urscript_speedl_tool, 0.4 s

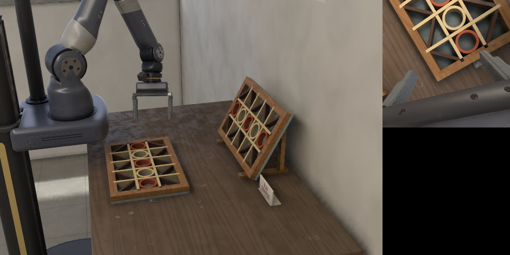R -151 633 1531, -1 93 -38, -100 1 4, 110. Base. Camera 755, -1 41 91, 100 2 0

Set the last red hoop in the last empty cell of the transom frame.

halt
